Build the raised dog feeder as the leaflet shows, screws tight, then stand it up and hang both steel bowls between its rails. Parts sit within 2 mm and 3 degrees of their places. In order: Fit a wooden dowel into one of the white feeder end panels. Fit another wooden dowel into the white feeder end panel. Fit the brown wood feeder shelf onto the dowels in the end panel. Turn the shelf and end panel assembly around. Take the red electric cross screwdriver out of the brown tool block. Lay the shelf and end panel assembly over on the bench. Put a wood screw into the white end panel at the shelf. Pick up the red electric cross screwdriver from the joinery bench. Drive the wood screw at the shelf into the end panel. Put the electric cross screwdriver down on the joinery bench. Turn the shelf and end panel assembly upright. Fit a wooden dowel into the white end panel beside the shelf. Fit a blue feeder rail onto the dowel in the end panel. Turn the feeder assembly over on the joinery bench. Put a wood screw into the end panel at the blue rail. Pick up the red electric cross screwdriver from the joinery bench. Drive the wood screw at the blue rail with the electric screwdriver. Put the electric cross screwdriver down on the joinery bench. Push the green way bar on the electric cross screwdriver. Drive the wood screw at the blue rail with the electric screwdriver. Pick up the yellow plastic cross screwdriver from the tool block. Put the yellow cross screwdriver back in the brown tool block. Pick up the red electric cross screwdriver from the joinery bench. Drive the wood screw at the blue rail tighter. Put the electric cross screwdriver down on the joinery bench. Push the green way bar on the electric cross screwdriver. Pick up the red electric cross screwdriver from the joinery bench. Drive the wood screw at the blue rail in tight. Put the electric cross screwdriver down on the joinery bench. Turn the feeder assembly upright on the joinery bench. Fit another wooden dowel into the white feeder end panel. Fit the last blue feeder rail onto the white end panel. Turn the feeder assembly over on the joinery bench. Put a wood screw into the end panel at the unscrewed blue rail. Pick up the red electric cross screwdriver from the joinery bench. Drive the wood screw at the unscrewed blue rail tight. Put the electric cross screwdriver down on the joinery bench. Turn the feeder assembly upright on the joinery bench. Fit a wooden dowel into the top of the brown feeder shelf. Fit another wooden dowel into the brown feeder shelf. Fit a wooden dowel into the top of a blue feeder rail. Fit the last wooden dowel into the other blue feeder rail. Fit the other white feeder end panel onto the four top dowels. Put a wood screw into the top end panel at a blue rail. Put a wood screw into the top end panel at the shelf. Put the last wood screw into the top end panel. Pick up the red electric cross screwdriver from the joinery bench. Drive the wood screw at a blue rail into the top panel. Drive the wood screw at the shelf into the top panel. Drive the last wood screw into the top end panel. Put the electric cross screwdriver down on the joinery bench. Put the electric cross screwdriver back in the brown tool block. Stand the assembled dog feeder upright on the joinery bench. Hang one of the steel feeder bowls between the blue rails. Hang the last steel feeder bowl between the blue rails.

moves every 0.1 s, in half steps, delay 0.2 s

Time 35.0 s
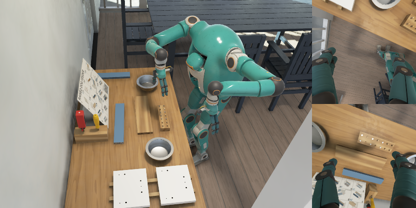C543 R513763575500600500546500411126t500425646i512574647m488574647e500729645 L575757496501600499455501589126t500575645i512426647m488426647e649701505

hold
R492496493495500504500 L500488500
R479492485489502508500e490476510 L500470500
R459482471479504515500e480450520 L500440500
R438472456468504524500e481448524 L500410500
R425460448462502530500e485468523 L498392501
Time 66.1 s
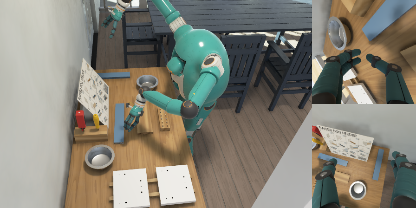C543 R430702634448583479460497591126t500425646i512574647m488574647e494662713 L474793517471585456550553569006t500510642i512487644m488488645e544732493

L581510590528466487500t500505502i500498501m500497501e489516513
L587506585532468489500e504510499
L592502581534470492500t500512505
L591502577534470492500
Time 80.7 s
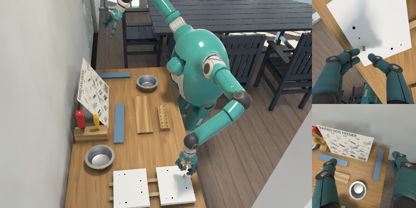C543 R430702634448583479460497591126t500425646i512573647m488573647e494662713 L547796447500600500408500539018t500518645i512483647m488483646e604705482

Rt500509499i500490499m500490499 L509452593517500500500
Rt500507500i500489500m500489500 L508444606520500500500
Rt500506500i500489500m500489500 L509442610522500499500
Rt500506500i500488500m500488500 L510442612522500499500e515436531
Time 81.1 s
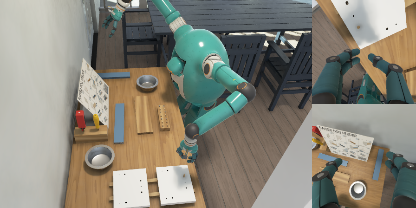C543 R430701634448583479460497591102t500439646i512558647m488558647e494662713 L549787463500600510408497539018t500518645i512483647m488483646e607695485

Rt500507500i500489500m500489500 L509448603519500499500e517448530
Rt500507500i500489500m500489500 L508458578514500499500e513462525
Rt500508500i500488500m500488500 L506474552512500499500
Rt500509500i500488500m500488500 L502486526
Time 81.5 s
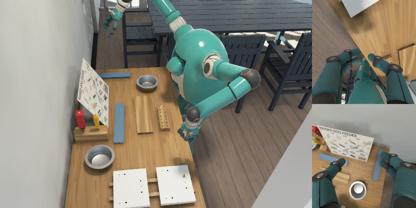C543 R430702634448583480460497591078t500448646i512543647m488543647e493662713 L551775488501597523408492538018t500518645i512483647m488483646e610679493

Rt500509500i500488500m500488500
Rt500509500i500488500m500488500
Rt500510500i500488500m500488500
Rt500512500i500487500m500487500
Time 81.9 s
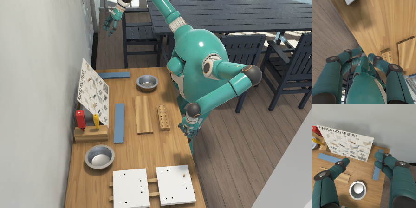C543 R430701634448583479460497591056t500457646i512531647m488531647e494662713 L551773491501597526408491537018t500518645i512483647m488483646e611677494

Rt500512500i500494500m500494500 B499501500
Rt500513500i500494500m500494500 B498504499
Rt500513500 L500500500 B497509498
Rt500505499i500495499m500495499 B495513497
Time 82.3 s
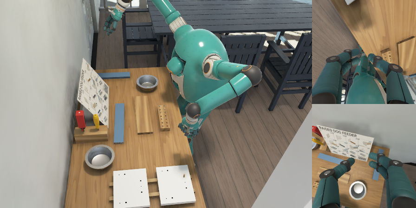C543 R431702634448583479460498591031t500471646i512519647m488519647e494662713 L551773491501596526408491537018t500518645i512483647m488483646e611677494

Rt500516494i500485495m500485495 B493517497
Rt500505499i500496499m500496499 B492521496
Rt500514495i500491497m500491497 B491525495
Rt500496502i500507502m500507502 B490528494
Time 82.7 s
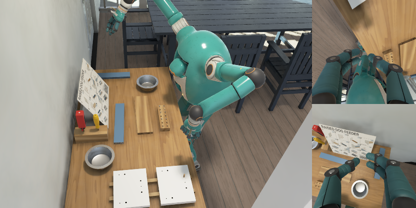C543 R435702630448583480460498592007t500485643i512510645m488510645e498662709 L554773487502596526408491538018t500518645i512483647m488483646e614677490

Rt500496502 B489531494
B488533493
Rt500497502 B487535493
B486536492
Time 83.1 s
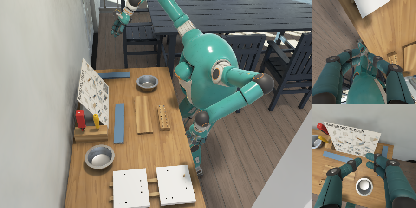C543 R444702622448583481462498592011t500485644i512513646m488513646e508662701 L561773477502596526409491540018t500518645i512483647m488483646e620677479

B486537492
B486538492
B486538493
B486537493
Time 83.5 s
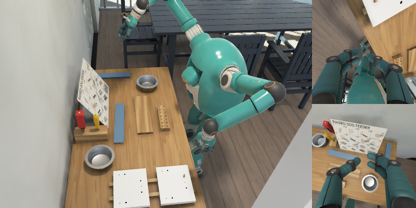C543 R456702613447583482464498593015t500483646i512515646m488515646e521662690 L569773464503597526410491542018t500518645i512483647m488483646e628677466

B486536493
B487535493
B488533493
B489531493
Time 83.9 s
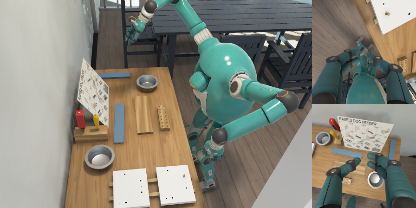C543 R468701601447583483467497594015t500483646i512515646m488515646e537662675 L578773450503596526411491544018t500518645i512483647m488483646e638677448

B490528494
B491524495
B492520496
B493517497
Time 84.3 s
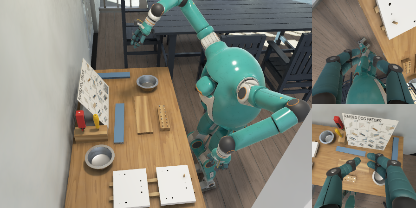C543 R476701594447583484468497595015t500483646i512515646m488515646e545662668 L583773441504596526411491546018t500518645i512483647m488483646e642677440

B495513497
B497509498
hold
hold
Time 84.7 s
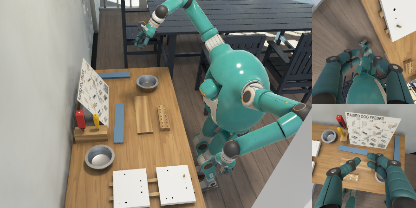C543 R480701589446583485469497595015t500483646i512515646m488515646e551662662 L586773435504596526412491546018t500518645i512483647m488483646e646677433

hold
hold
hold
R507512485499506498500
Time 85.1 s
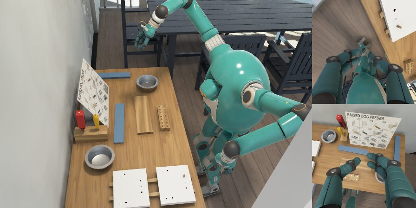C543 R480702590446583485469497595015t500483646i512515646m488515646e551662661 L586773435504596526412491547018t500518645i512483647m488483646e646677432

R514530472495514496500
R524554452492526493500
R533570434491536492500
R539580422488540491500e468472419
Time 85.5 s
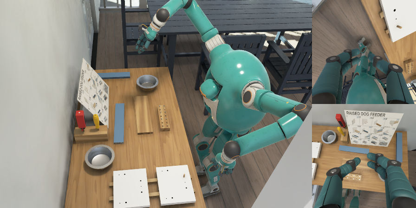C543 R483706585447584487476501597015t500483646i512515646m488515646e550662660 L586773435504596526412491547018t500518645i512483647m488483646e646677432

R541584418488542491500
R542584419487544489500
R541586420486544491500
R541588418486544491500
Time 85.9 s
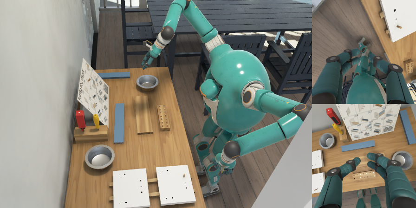C543 R491723569450587496506508599015t500483646i512515646m488515646e544656644 L586773435504597526412491547018t500518645i512483647m488483646e646677432

R541584420487542489500e472508387
R544588425488542487500e476518389
R545592437487542485500
R548596450487538482500
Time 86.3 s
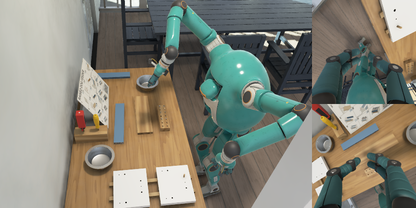C543 R500743552457590503539515591015t500483646i512515646m488515646e536656620 L586773435504597526412491547018t500518645i512483647m488483646e646677432

R551606465489536478500
R553606471489536475500
R554608475488536474500e471562457
R552608477488536474500e473564463
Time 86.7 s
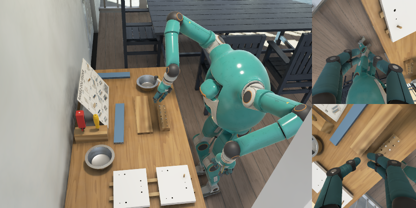C543 R513768541475597506568513572015t500483646i512515646m488515646e528669600 L586773435504596526412491547018t500518645i512483647m488483646e646678432

R552604479489534475500
R544588482490528480500
R537572486493522483500
R525548489493516488500
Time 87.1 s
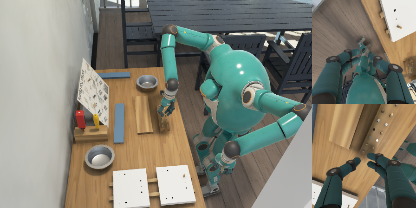C543 R525789537493600503585504552015t500483646i512515646m488515646e523683592 L586773435504597526412491547018t500518645i512483647m488483646e646677432

R515528494495510494500
R506512498498504497500
R502506499
hold
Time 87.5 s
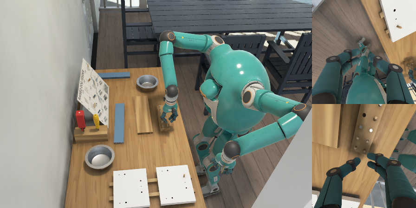C543 R529797535499600500590500545015t500483646i512515646m488515646e521689591 L586773435504596526412491547018t500518645i512483647m488483646e646677432

hold
R500500500
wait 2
R500506500
R500516503500502500500
R500528503
